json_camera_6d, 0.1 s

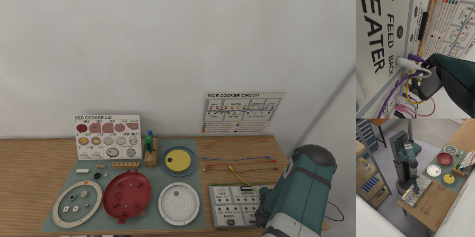R 509 414 871, 84 29 45, -17 -65 74, 0, tips 16 36 107, 18 55 110, 7 45 63. Base. Camera 940, 0 -75 -66
{"arm": {"position": [0.509, 0.414, 0.871], "rotation": [-0.511, 0.699, 0.500, -0.168, -0.652, 0.739], "gripper": 0.000, "thumb": [0.016, 0.036, 0.107], "index": [0.018, 0.055, 0.110], "middle": [0.007, 0.045, 0.063]}, "base": [0.000, 0.000, 0.000]}

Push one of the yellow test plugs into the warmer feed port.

{"arm": {"position": [0.508, 0.415, 0.871], "rotation": [-0.511, 0.699, 0.500, -0.169, -0.652, 0.739], "gripper": 0.000, "thumb": [0.021, 0.058, 0.092], "index": [0.024, 0.033, 0.092], "middle": [0.007, 0.045, 0.063]}, "base": [0.000, 0.000, 0.000]}
